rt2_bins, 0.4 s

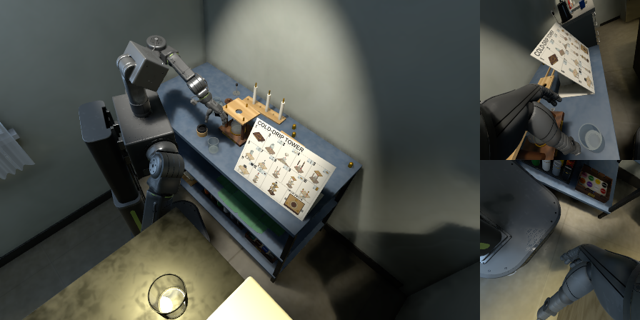R -49 -299 439, -62 8 -78, 78 0 -62, 81, tips 13 -10 103, 18 89 104, 3 90 105, -11 90 102, -24 88 86. L 370 124 976, -13 -14 -98, -83 55 3, 75, tips 13 4 104, 20 -83 106, 5 -83 106, -9 -34 56, -18 -33 50. Base. Camera 25 -834 1952, 29 56 -78, 91 -41 4

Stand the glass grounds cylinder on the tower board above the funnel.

0 128 128 128 128 128 128 0 128 128 128 128 128 128 128 128 128 128 128 128 128 128 128 120 125 82 119 129 90 19 128 128 128 128 128 128 128 128 128 128 128 128 128 128 128 128 128 128
